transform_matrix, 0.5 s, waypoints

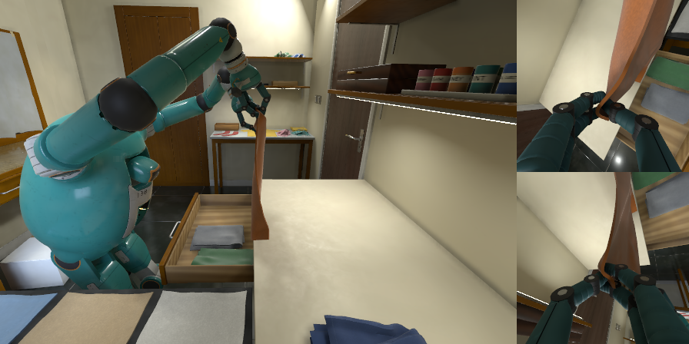R 574 -71 1265, 45 36 -82, -86 42 -29, 0, tips 0 -1 144, 12 7 147, -12 -3 143. L 562 133 1176, 51 -23 -83, -83 -37 -41, 0, tips 0 6 145, 12 -4 147, -12 -4 146. Base. Camera 539 -816 1347, 3 93 -36, 100 -3 1
right matrix: -0.237 -0.862 0.449 0.574 -0.833 0.418 0.363 -0.071 -0.500 -0.288 -0.817 1.265; gripper: 0.000; thumb: 0.000 -0.001 0.144; index: 0.012 0.007 0.147; middle: -0.012 -0.003 0.143
left matrix: 0.215 -0.833 0.510 0.562 -0.899 -0.372 -0.229 0.133 0.381 -0.409 -0.829 1.176; gripper: 0.000; thumb: 0.000 0.006 0.145; index: 0.012 -0.004 0.147; middle: -0.012 -0.004 0.146
base: 0.000 0.000 0.000

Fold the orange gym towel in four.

right matrix: 0.015 -0.920 0.391 0.554 -0.890 0.166 0.425 -0.085 -0.456 -0.354 -0.817 1.251; thumb: 0.000 0.023 0.127; index: 0.012 -0.018 0.134; middle: -0.012 -0.016 0.135
left matrix: 0.078 -0.896 0.438 0.550 -0.978 -0.155 -0.143 0.138 0.196 -0.417 -0.888 1.214; thumb: 0.000 -0.022 0.127; index: 0.012 0.020 0.134; middle: -0.012 0.017 0.134
